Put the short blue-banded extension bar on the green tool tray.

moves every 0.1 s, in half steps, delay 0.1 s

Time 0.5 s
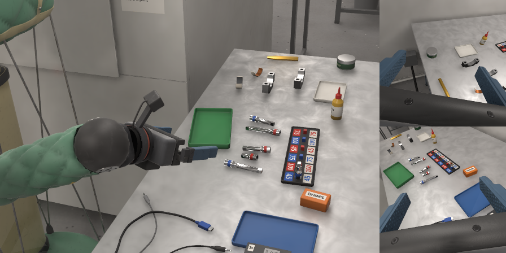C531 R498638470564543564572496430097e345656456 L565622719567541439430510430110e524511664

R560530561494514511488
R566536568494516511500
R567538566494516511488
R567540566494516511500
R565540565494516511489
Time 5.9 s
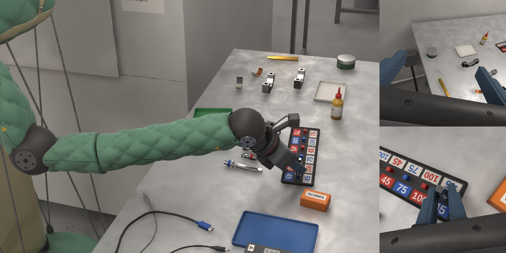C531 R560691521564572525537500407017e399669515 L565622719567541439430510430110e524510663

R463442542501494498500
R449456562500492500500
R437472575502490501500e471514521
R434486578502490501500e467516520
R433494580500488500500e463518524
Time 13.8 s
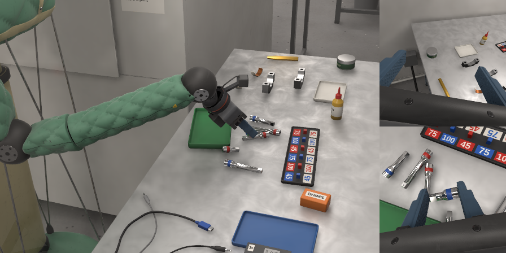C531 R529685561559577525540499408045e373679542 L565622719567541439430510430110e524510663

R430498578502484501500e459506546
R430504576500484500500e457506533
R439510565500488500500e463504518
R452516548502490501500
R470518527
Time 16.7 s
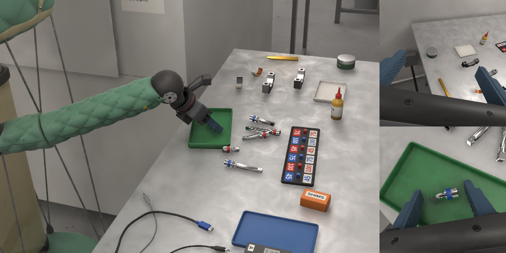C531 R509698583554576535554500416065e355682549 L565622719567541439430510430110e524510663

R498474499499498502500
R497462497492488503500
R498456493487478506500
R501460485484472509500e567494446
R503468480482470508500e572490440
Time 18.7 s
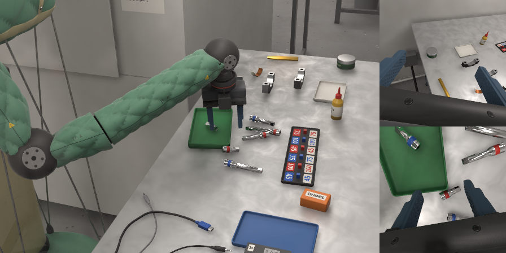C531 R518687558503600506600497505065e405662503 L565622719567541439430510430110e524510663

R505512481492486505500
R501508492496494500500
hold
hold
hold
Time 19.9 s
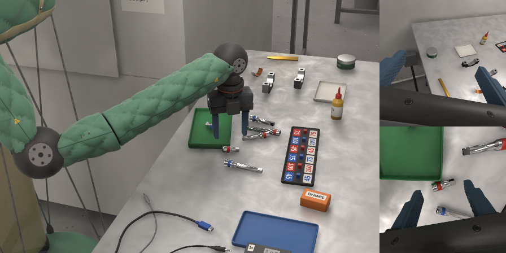C531 R519689555500600500599500515065e407660500 L565622719567541439430510430110e524510663

hold
R498502495
R498510493
R500522489
R499532487500502500500
R498534489
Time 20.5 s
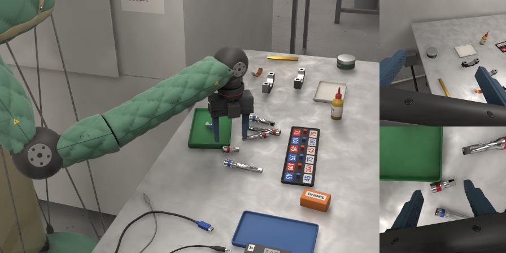C531 R520694553500600500599500515065e406661500 L565622719567541439430510430110e524510663

R498528495
R499520497
R498512499
hold
hold
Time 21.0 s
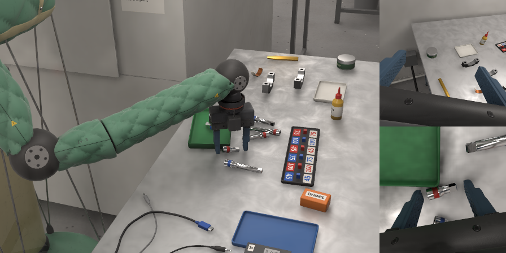C531 R520700552500600500599500514065e405662501 L565622719567541439430510430110e524510663

R498498499500500500496
hold
hold
R496496499501500498496
hold
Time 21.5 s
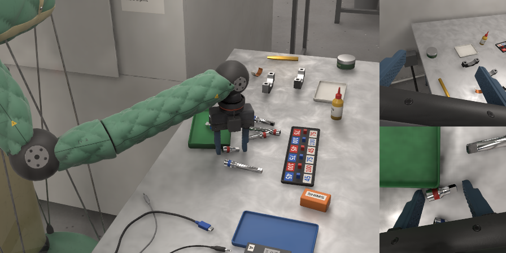C531 R520700552500600500599500514057e405662501 L565622719567541439430510430110e524510663

R498496499500500500496
hold
R498498499500500500496
hold
R496498499500500500496
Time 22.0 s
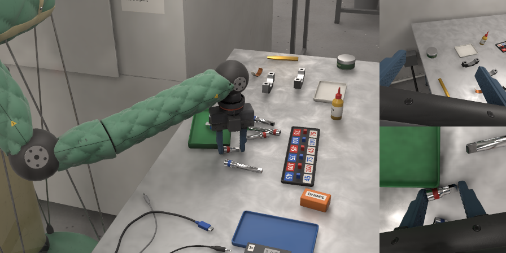C531 R520700552500600500599500514049e405662501 L565622719567541439430510430110e524510663

hold
R498496499500500500496
hold
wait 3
R496488499
R497476497
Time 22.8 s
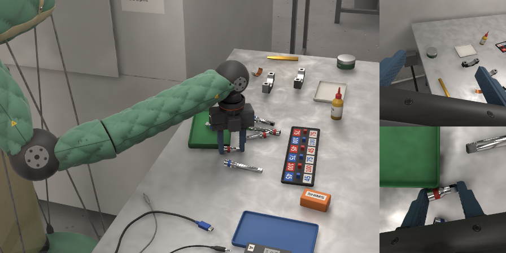C531 R520700552500600500599500514045e405662501 L565622719567541439430510430110e524510663

R502468494500492500500
R508466495500484500500e531478486
R520470486500474500500
R530478477500466500500
R537486471500464500500
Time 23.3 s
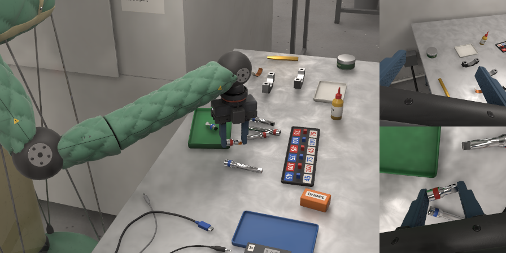C531 R523693550500600500596501529045e411657495 L565622719567541439430510430110e524510663

R537494471501464498500
R527496478503464499500
R516496487502462501500
R507496494500448500500
R499496497501430498500e529462468
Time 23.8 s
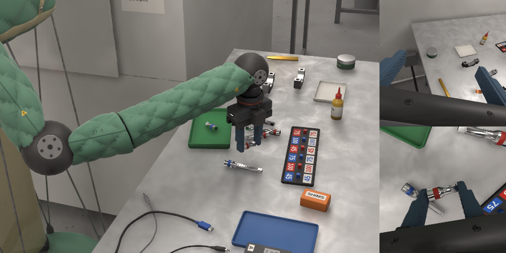C531 R531693545499600500579500562045e418649489 L565622719567541439430510430110e524510663

R496496499501414498500
R499494497500404500500
R499496497500400500500
R498496499502398501500
R496496500502398501500
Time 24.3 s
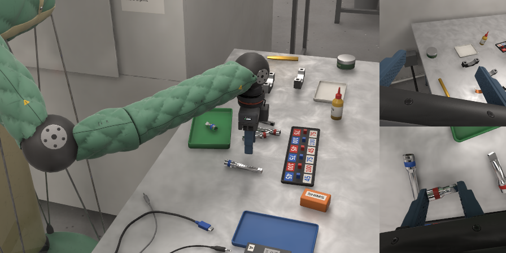C531 R531693544500600500503500600045e423638477 L565622719567541439430510430110e524510663

R496496499500400500500e535454477
R498496499500406500500
R498496499500420500500
R496504499500440500500
R496512499500458500500
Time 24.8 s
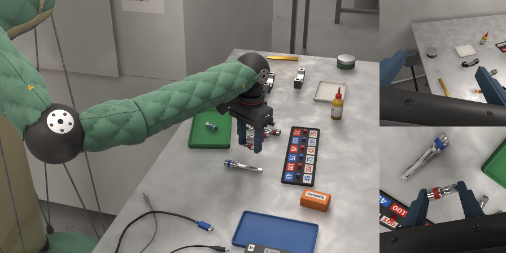C531 R531693544500600500426500567045e428629471 L565622719567541439430510430110e524510663

R498516499502476501500
R497516501502488501500
R496510500500494500500
hold
hold
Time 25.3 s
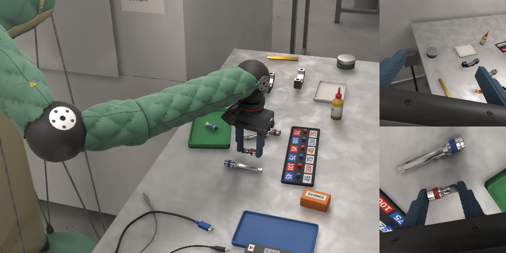C531 R531697544499600500416499554045e428629471 L565622719567541439430510430110e524510663

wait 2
R498500499
R498504499
R498508499
R498510499
R496508499
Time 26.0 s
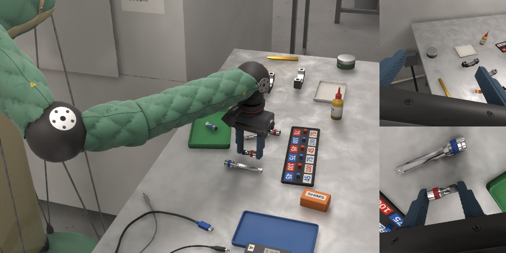C531 R531699544499600500416499554045e428630472 L565622719567541439430510430110e524510663

R496504499
hold
R497498501
hold
hold
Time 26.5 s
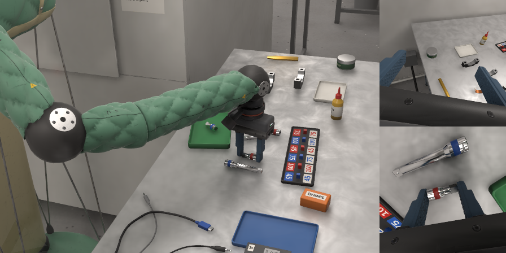C531 R531700545499600500416499554045e428630472 L565622719567541439430510430110e524510663

R496498499501498498515
hold
R496498499500500500500
R498496499
R498494499
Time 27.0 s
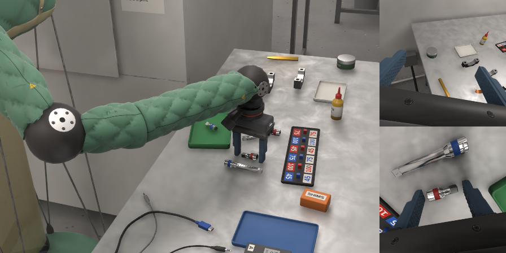C531 R531701544500600500415500553060e428630472 L565622719567541439430510430110e524510663

R498488499
R498478499
R497464501501506496500
R499456504505514493496
R500458511507522488500e497500497
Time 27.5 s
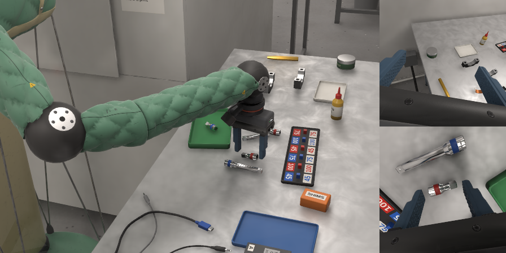C531 R531695545502600501417501556060e427629470 L565622719567541439430510430110e524510663

R500464517509526486500
R500472522510528485496
R502482524510528485500
R503486527510528485496
R503488527508528484500
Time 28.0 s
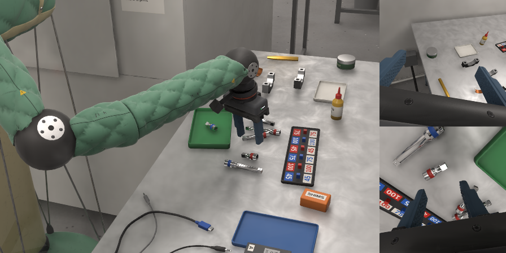C531 R533688550516598508435505576048e422634469 L565622719567541439430510430110e524510663

R501492526508528484496
R502494524510528485500
R501494526510528485496
R501494526510528485500
R503496527510528485496
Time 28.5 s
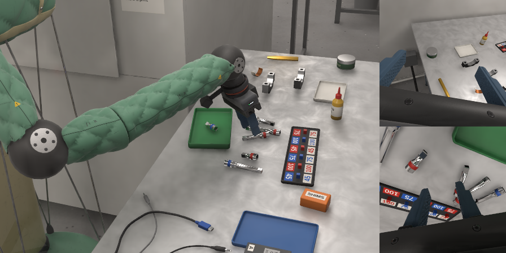C531 R534686558532594510458505591040e416642474 L565622719567541439430510430110e524510663

R502498529508528484500
R501498532508528484496
R499500532508528484500
R500504523507522488500
R501506515505512493500
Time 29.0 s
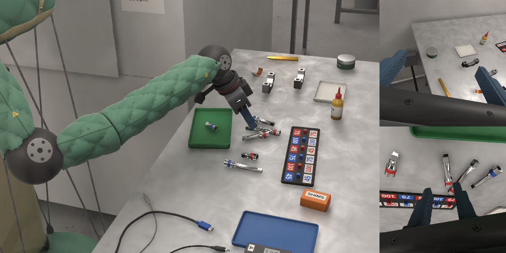C531 R535687566548588506484501599032e410651483 L565622719567541439430510430110e524510663

R499504508501506496500e506502513
R497500501
hold
hold
hold
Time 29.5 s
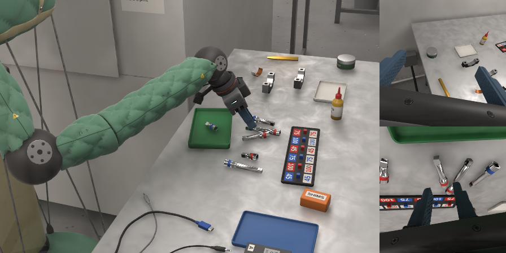C531 R535688567550587505488500599032e410652483 L565622719567541439430510430110e524510663

hold
R498502499500500500495
R500512500
R504524500
R509534499
R511534500
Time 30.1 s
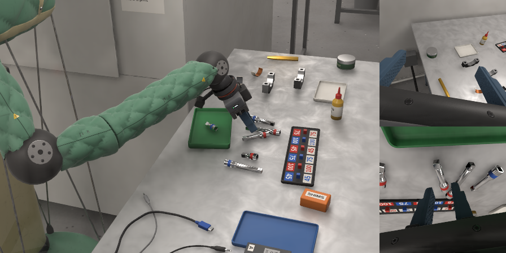C531 R536694568550587505488500599027e410653485 L565622719567541439430510430110e524510663

R510526502
R508518501
R504512500501500498497
hold
R498498499
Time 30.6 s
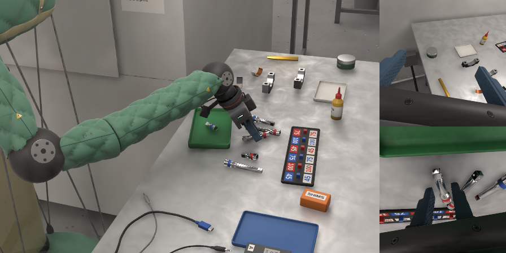C531 R539699568550586506489500599027e410654487 L565622719567541439430510430110e524510663

hold
R498496499500500500495
hold
R497496501500500500495
hold
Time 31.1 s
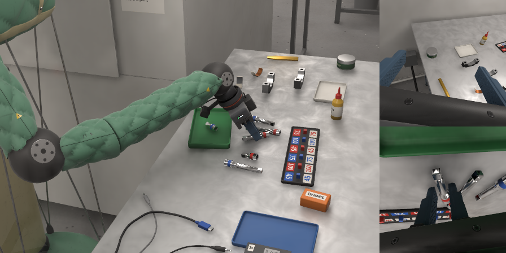C531 R539699568550586506489500599014e410654488 L565622719567541439430510430110e524510663

R496498499500500500495
hold
R496498499500500500497
hold
R498498499500500500497
R498498499500500500497
R498498499500500500497
R498498499500500500497
R498498499500500500504
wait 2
R498488499
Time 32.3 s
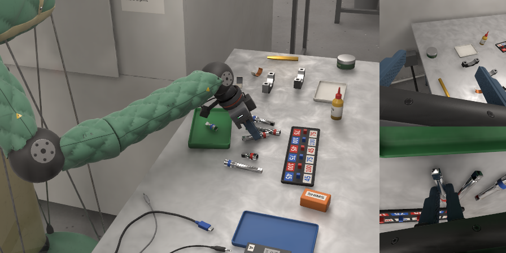C531 R539699568550586506489500599011e410654488 L565622719567541439430510430110e524510663

R498478495
R497468484500512500500
R496464471500524500500e507498505
R495474462500532500500e503502508
R496488456501534498500e497506514
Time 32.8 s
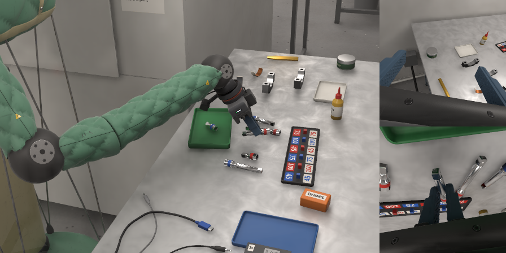C531 R539693562550587498504500600011e410654487 L565622719567541439430510430110e524510663

R494502455500534500500e495510518
R494508455500534500500e497510518
R497512469500524500500
R497514486498510499500
R496508494
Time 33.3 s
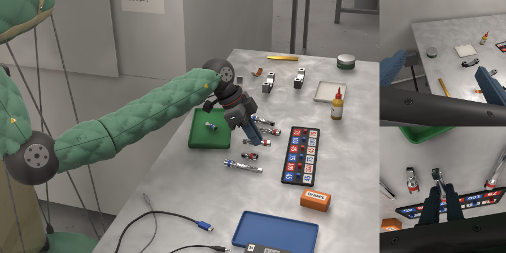C531 R538696553548587486528500596011e407656489 L565622719567541439430510430110e524510663

hold
hold
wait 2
R498500499
R498502499
R497506501
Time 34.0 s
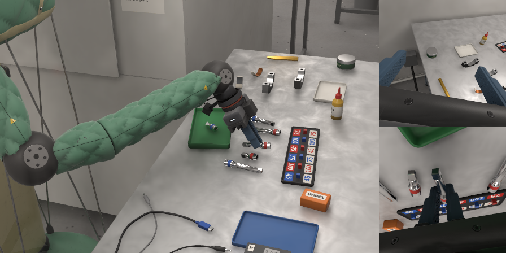C531 R538697553548587486527500596011e406657489 L565622719567541439430510430110e524510663

R497508501
R496506499
R496502499
R496500499
R498498499
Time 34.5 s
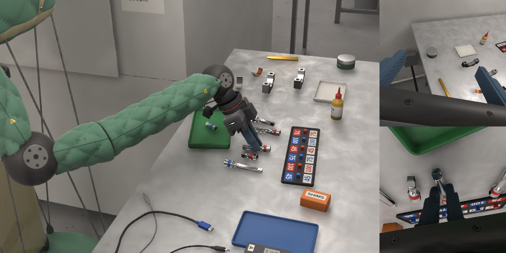C531 R538699553548586486527500596011e406657490 L565622719567541439430510430110e524510663

hold
hold
R498498499502502501516
hold
R498498499500500500500
hold
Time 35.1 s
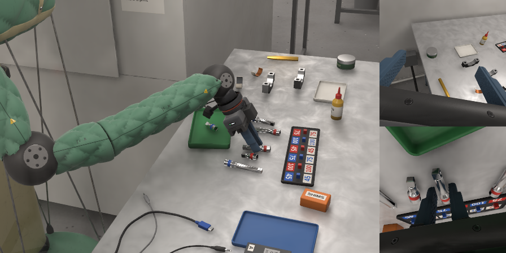C531 R538699553548587486528500596027e406657490 L565622719567541439430510430110e524510663

hold
R496496499
R494490500
R491482501
R487464499
R481442499
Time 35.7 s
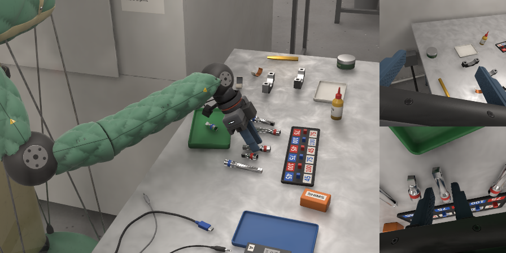C531 R537697553548587486528500596027e406657489 L565622719567541439430510430110e524510663

R472426494500500500508e507488481
R464420482e501484468
R459422472500500500514e496486466
R459430467e493488467
R467448475500500500503
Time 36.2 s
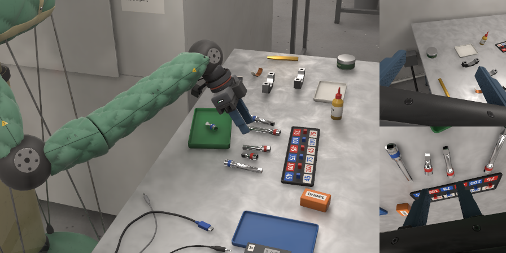C531 R529677549548586486528500596041e403654480 L565622719567541439430510430110e524510663

R477462483
R487480489
hold
hold
hold
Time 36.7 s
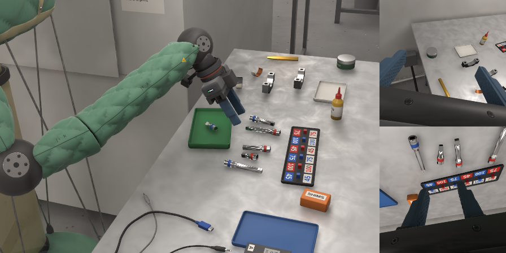C531 R525671545548587486528500596044e401654477 L565622719567541439430510430110e524510663

hold
hold
R496496499
hold
R496496499
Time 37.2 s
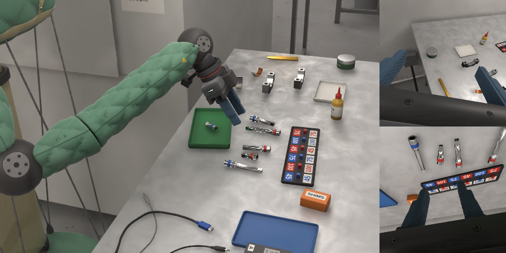C531 R525671545548587486528500596044e401654477 L565622719567541439430510430110e524510663

hold
hold
hold
hold
hold
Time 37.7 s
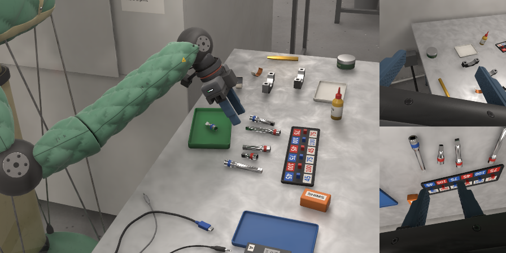C531 R525671545548587486528500596044e401654477 L565622719567541439430510430110e524510663

done
